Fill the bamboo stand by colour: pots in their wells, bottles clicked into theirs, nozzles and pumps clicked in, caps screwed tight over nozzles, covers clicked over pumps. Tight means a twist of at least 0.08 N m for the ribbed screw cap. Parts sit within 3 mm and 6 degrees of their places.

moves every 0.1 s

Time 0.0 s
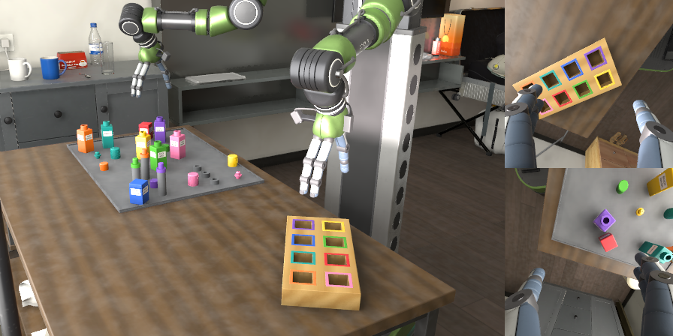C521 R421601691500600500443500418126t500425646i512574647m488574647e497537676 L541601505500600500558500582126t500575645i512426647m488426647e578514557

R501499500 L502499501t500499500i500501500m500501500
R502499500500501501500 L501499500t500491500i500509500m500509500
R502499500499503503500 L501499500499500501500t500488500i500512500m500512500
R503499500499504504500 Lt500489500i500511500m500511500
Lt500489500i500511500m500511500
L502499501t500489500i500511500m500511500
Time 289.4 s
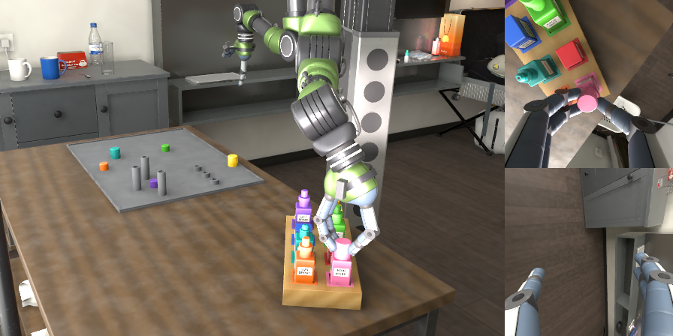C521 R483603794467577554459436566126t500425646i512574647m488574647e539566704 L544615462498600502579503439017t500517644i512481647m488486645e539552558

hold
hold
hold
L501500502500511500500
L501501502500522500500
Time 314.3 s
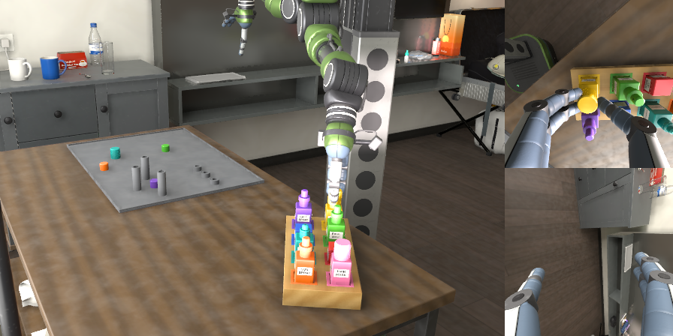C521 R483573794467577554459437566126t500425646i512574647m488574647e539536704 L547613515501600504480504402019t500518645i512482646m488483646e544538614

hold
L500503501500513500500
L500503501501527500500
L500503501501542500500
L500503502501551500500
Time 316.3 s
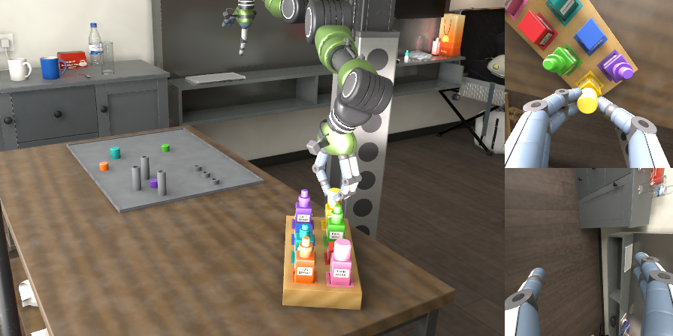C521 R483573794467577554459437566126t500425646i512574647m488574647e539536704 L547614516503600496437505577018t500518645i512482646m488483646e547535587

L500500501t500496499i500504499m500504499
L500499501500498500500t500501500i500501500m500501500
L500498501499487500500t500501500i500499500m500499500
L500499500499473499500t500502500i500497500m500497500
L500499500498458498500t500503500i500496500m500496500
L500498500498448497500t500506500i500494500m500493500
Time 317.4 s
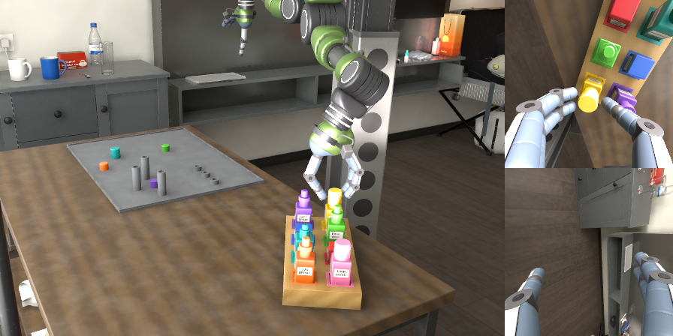C521 R483573794467577554459436566126t500425646i512574647m488574647e539536704 L547613515513599504405513473035t500527645i512475646m488474647e545538601

L500498499501440497500
L501498499502440497500
L501499499502442498500
L501499499502448498500
L501499499502457499500
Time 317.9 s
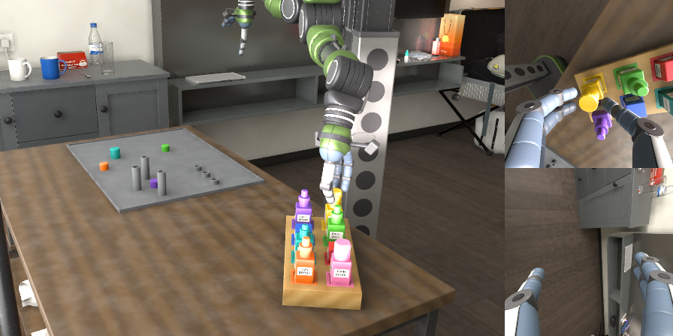C521 R483573794467577554459437566126t500425646i512574647m488574647e539536704 L547612515507598517461518410035t500527645i512475646m488474647e544538606

L500499499501472499500
hold
L500500500500496500500
hold
hold
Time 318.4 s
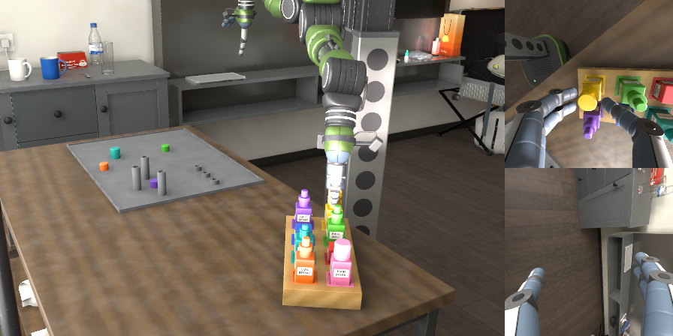C521 R483573794467577554459436566126t500425646i512574647m488574647e539536704 L547612514503598519484519403035t500527645i512475646m488474647e544538605

hold
hold
L501500501
L501500502
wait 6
L500501499t500495500i500504500m500505500
L500502498500503500500
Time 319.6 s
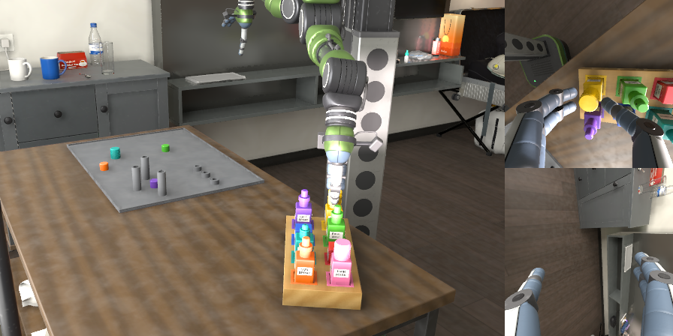C521 R483573794467577554459436566126t500425646i512574647m488574647e539536704 L547613515503598519484520403033t500526645i512476646m488475647e544538606

L500502499500515500500i500504500m500505500
L499501500500530500500t500496500i500504500m500505500
L499500502500547500500t500495499m500504499
L498500502500558500500t500482493i500513496m500514495
L499501502500565500500t500473487i500521492m500521491
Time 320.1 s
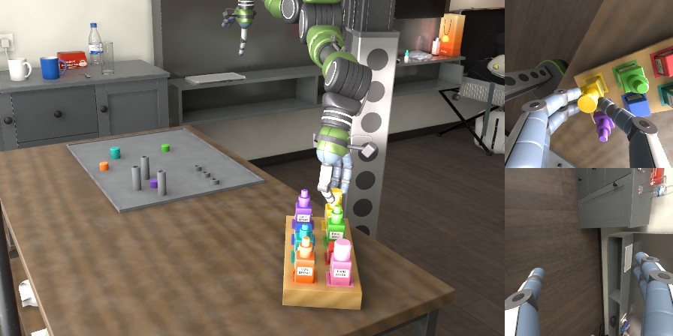C521 R483573794467577554459436566126t500425646i512574647m488574647e539536704 L546613515513598516441520422020t500519645i512482646m488482646e544538604

L499501502500567500500t500476488i500518492m500518492
L499501503500568500500t500479490i500517493m500517493
L500500503500568500500t500481492i500516494m500517494
L501500503501567500500m500516494
L501500503501567500500
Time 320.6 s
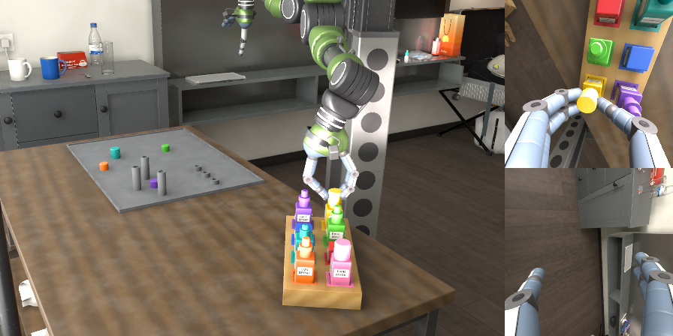C521 R483573794467577554459437566126t500425646i512574647m488574647e539536704 L546614515520598497403521510017t500517644i512482646m488483646e545537599

L502500502501567500500t500482492i500515494
L502500502501567500500t500482493
L503500502501567500500
L503500501500567500500
L503500501500568500500t500483493i500514495m500515495
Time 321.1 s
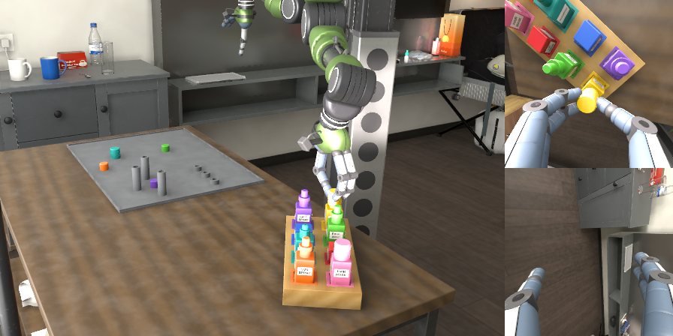C521 R483573794467577554459437566126t500425646i512574647m488574647e539536704 L547614516508598482458520588018t500517644i512482646m488483646e545537595

L503500500500568499500
L503500500500568499500
L503500499500567499500
L503500499500567499500m500514495
L502500498499568499500t500484494
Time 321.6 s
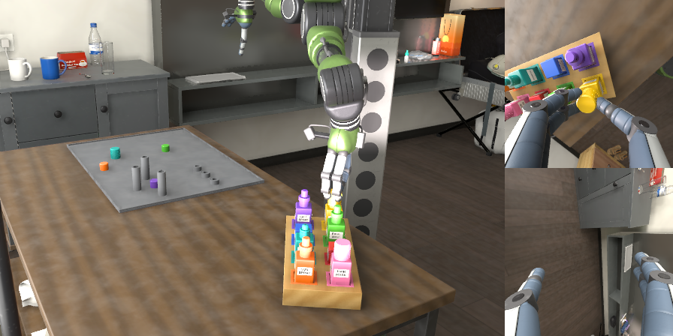C521 R483573794466577554459436566126t500425646i512574647m488574647e539536704 L548614516488598484553520582018t500517644i512482646m488483646e544537595

L502500498499568499500
L502500498499568499500
L502500497499568499500
L501500497499568499500
L500500497499568499500t500485494i500513495m500513495
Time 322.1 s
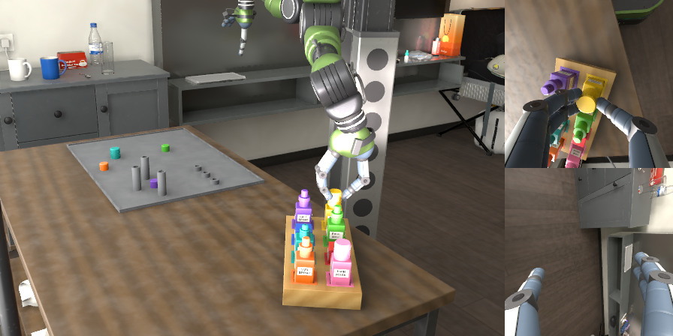C521 R483573794467577554459436566126t500425646i512574647m488574647e539536704 L548614515480598501598520497018t500518644i512482646m488483646e544537599

L499500498499568500500
L499500498499568500500
L499500498499566500500
L499500498499559500500
L499500499499549500500
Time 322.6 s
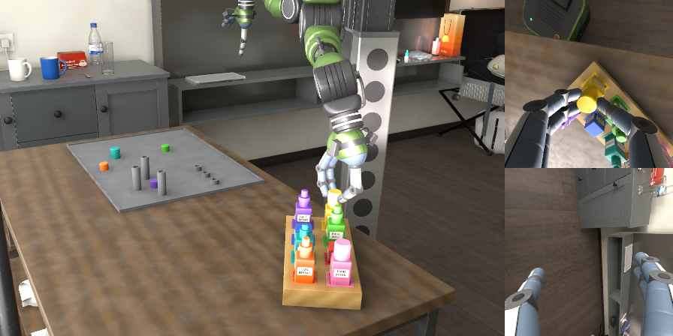C521 R483573794467577554459436566126t500425646i512574647m488574647e539536704 L547614514490598518550520416018t500518644i512482646m488483646e544538604

L500500500499531500500
L500500500499515500500
hold
hold
hold
L501499501t500492498i500507498m500507498
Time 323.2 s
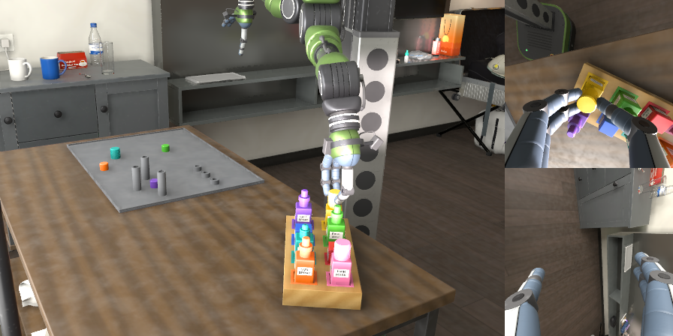C521 R483573794467577554459437566126t500425646i512574647m488574647e539536704 L547614514495598519525519405018t500518644i512482646m488483646e544538605

L501498501500498500500t500501500i500501500m500501500
L501498501500486500500t500501500i500498500m500499500
L501498502500470501500t500502500i500497500m500497500
L502499502500453501500t500503500i500496500m500496500
L502499502500441500500t500505500i500495500m500494500
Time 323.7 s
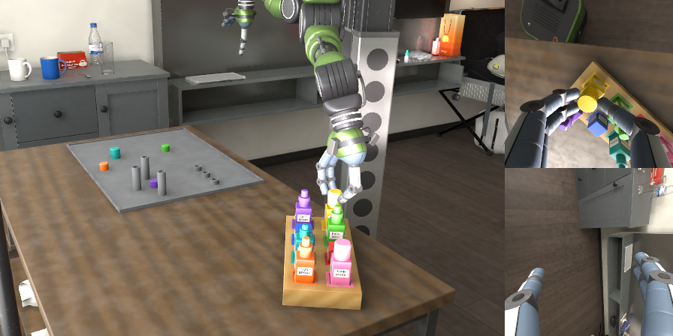C521 R483573794467577554459436566126t500425646i512574647m488574647e539536704 L547614515488598516559520422026t500522645i512478646m488479646e544538605

L502499502500435500500t500505500
L502499502500433500500
L502499502500433500500m500498500
L501499501500432500500i500499500
L500499502500432500500
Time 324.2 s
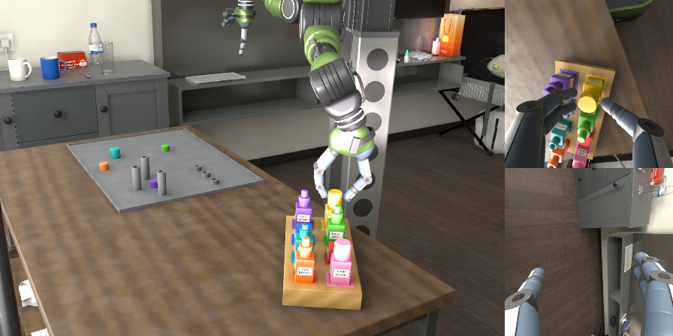C521 R483573794467577554459436566126t500425646i512574647m488574647e539536704 L548613515480598497597520509034t500526645i512475646m488475647e544538600

L500500502501433500500t500500501
L500499502501433500500
L500499502501433500500
L499499502500433500500
L499499501500433500500
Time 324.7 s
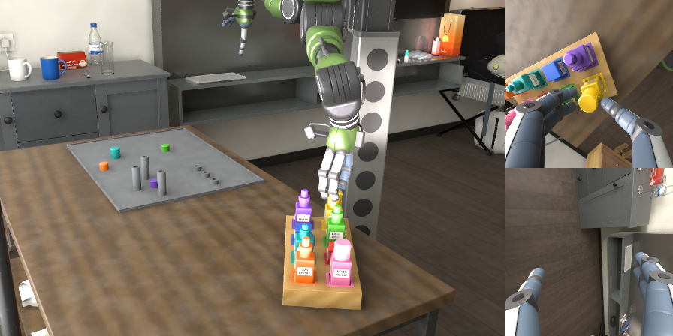C521 R483573794467577554459436566126t500425646i512574647m488574647e539536704 L547613516492598481543521588035t500526646i512475646m488474647e544537595

L499500502500433501500
L499499501500433501500
L499499500500433501500
L499499500500433501500
L499499500500432501500
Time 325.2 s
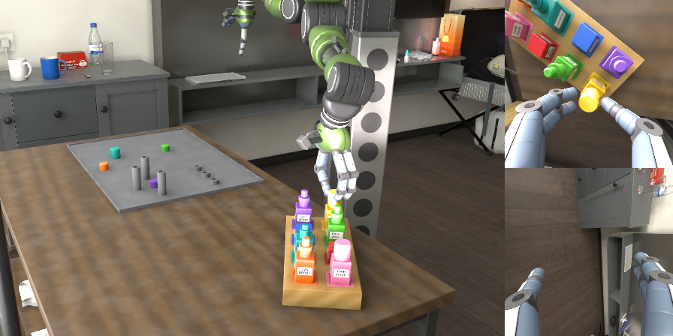C521 R483573794467577554459436566126t500425646i512574647m488574647e539536704 L547613515511598482447521582034t500526646i512475646m488474647e545537595

L499499500500432501500
L499499499501432501500
L499499499500433501500
L500499498500433500500
L501499499500433500500
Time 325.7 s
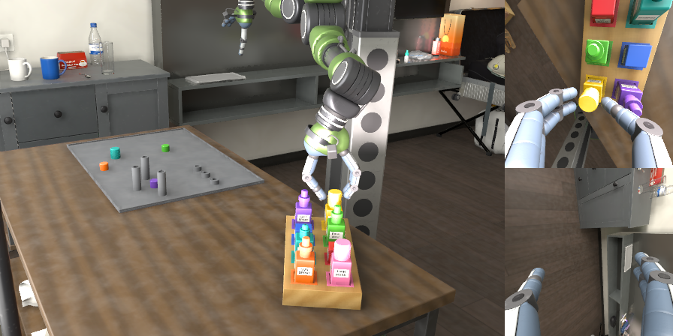C521 R483573794467577554459436566126t500425646i512574647m488574647e539536704 L546613515521598501402521497034t500526646i512475646m488474647e545537599

L501499499500433500500
L501499499499433501500
L501500499499433500500
L502499499499434500500
L501499499499441500500
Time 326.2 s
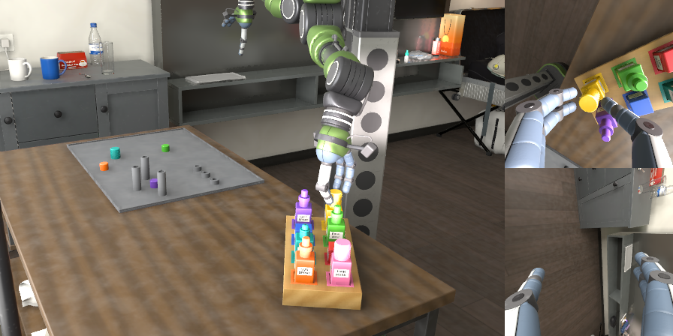C521 R483573794467577554459437566126t500425646i512574647m488574647e539536704 L547613515510598518451521415034t500526646i512475646m488474647e544538604

L501499500499451500500
L501499500499469500500
hold
L500500500
L500500501500499500500
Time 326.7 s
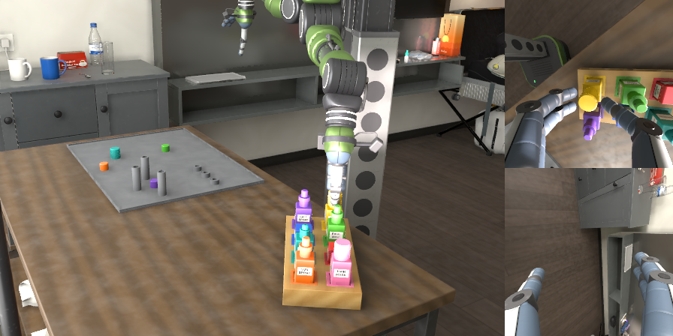C521 R483573794467577554459437566126t500425646i512574647m488574647e539536704 L547613514504598519484519403034t500526646i512475646m488474647e544538605

hold
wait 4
L500502500t500494500i500504500m500505500
L500503500500503500500
L499503500500515500500t500494500i500504500m500505500
L499501500500530500500i500504500m500504500
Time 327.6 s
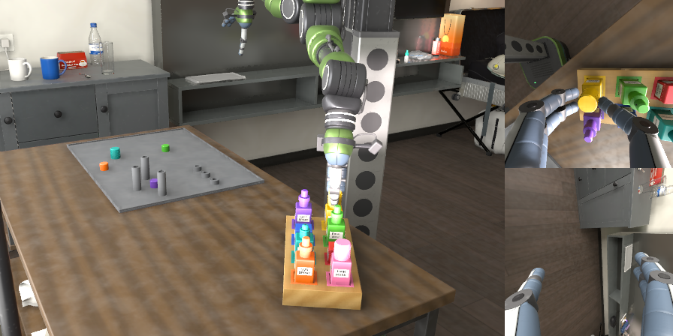C521 R483573794467577554459437566126t500425646i512574647m488574647e539536704 L547614514505598519480520404025t500521646i512478646m488479647e544538605

L498501501500547500500t500496499i500502500
L498501502500558500500t500487495i500508498m500508497
L498502503500565500500t500481491i500512495m500513495
L499502503500567501500t500483493i500511496m500511496
L500501504501568501500t500483493i500513496m500513496
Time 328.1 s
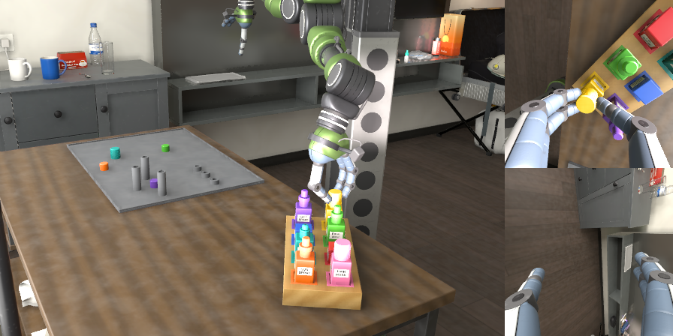C521 R483573794467577554459436566126t500425646i512574647m488574647e539536704 L546614515518598509415520452019t500517644i512481646m488481646e544538602

L500500503501568500500t500479491i500517494m500517494
L501500503500568500500t500478490i500518493m500519493
L501500502500567500500
L502500502500567500500t500479491i500517494m500518493
L502500502501567500500
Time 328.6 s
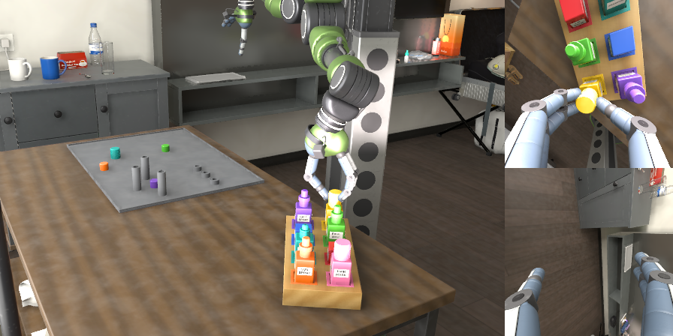C521 R483573794467577554459437566126t500425646i512574647m488574647e539536704 L546614516518598489415521548018t500517644i512481646m488482646e545537597

L503500502501567500500t500480491
L503500501501567500500
L503500501500567500500t500481492i500516495m500517494
L503500501500567499500
L502500500500567499500
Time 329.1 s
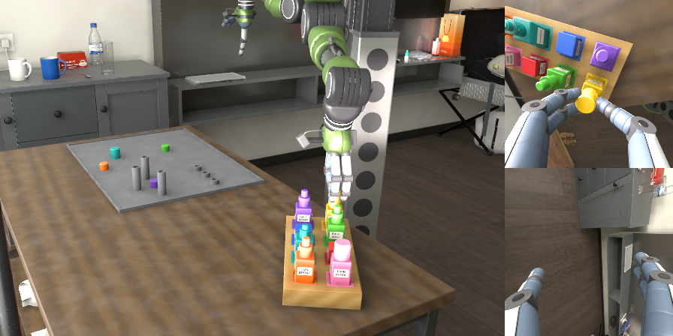C521 R483573794467577554459436566126t500425646i512574647m488574647e539536704 L547614516500598479496521598018t500517644i512481646m488482646e544537594

L502500500500568499500
L502500499500568500500t500483493i500515494m500516494
L502500499500568500500i500514495m500515495
L502500498500567499500t500484494
L502501498500567499500
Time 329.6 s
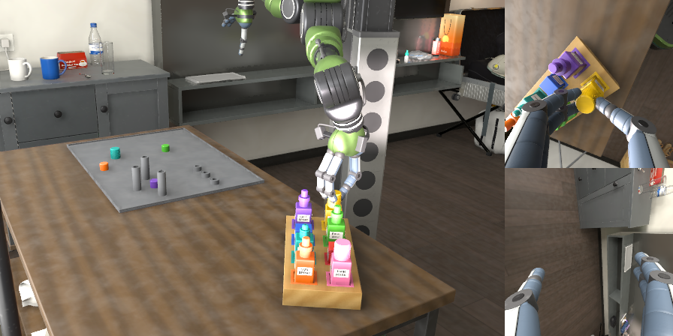C521 R483573794467577554459436566126t500425646i512574647m488574647e539536704 L548615516483598489582521553018t500517644i512481646m488482646e544537596

L501501498500567499500i500513495
L500501498500567499500t500485495m500514495
L499500499500567500500i500512496m500513495
L499500498500567500500t500486495
L499501499500567500500i500511496m500512496
